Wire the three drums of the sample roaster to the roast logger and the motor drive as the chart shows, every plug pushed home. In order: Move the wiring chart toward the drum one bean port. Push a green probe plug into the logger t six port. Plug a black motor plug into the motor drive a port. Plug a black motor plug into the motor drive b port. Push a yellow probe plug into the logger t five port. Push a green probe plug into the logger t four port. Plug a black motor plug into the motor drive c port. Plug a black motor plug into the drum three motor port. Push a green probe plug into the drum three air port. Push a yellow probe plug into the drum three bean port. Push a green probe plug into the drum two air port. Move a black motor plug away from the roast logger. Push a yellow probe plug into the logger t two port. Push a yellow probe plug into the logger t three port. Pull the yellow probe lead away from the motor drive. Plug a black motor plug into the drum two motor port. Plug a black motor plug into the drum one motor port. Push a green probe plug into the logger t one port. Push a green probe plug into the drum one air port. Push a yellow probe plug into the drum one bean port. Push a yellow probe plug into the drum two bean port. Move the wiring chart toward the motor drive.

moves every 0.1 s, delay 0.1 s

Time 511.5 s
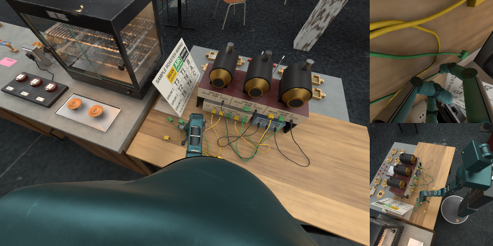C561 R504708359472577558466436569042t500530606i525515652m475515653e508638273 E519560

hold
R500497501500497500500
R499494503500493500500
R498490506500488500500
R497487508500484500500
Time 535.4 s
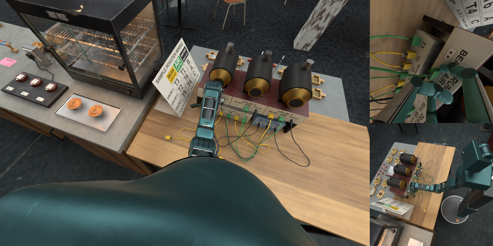C561 R541671381530571563531430564044t500530606i527515652m474515652e516627291 E519560

R501488488501505500500i499499500
R504489480501510500500i498499501
R509491473501516500500
R513495467502521500500
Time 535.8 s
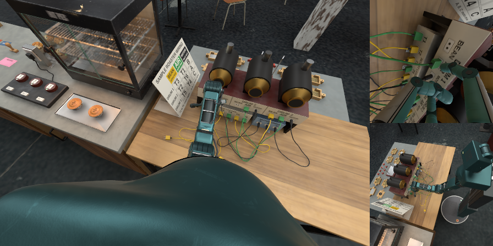C561 R544666371541570558542429557043t500530606i526515652m474515652e515631286 E519560

R516499464502525500500
R517502462502529500500
R517504461502530500500
R514508461501531500500
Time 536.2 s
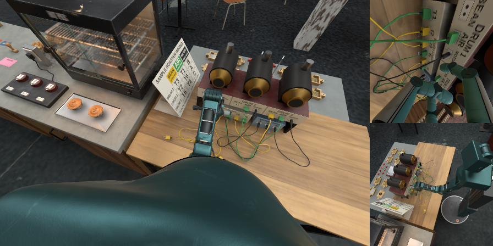C561 R551667354561569539561428533043t500530606i526515652m474515652e513636278 E519560

R511512461500531500500
R505517462499531501500
R501522462499531502500
R496526463499531503500
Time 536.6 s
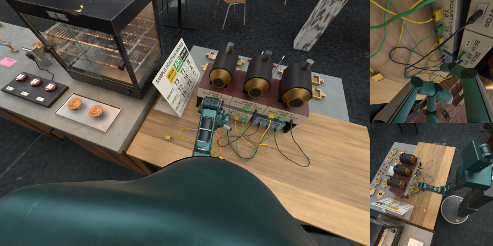C561 R553675337570571508571429503043t500530606i526515652m474515652e512639271 E519560

R493528464499531503500
R492528466499531503500
R492528467499530504500
R493526470500527504500
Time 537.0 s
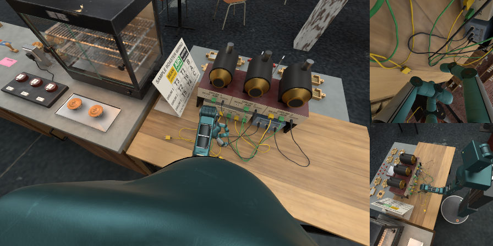C561 R550687322563574477569433473043t500530606i526515652m474515652e511640267 E519560

R494524474500524503500
R495520480500520502500
R496516484500516501500
R497512489500512501500
